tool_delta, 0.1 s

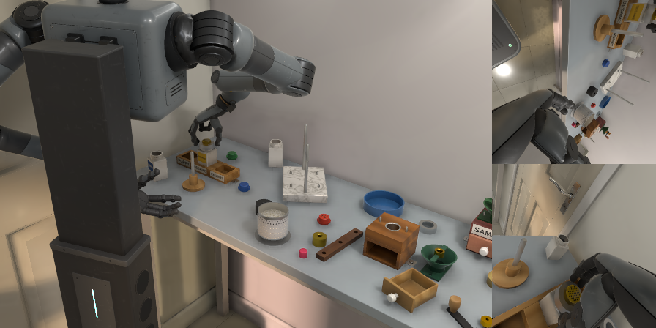R -133 711 1598, -1 100 -1, -99 -1 17, 55, tips 17 11 123, 27 82 124, 6 82 125, -13 40 66. L -215 675 1212, 93 -35 -12, -37 -90 -24, 96, tips 17 13 122, 29 -106 123, 6 -107 125, -18 -107 121. Base. Camera 818, 0 45 90, 100 0 0

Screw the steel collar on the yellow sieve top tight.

R501501501500500502491t500506500i499495500m500495499r500501500 L500500500
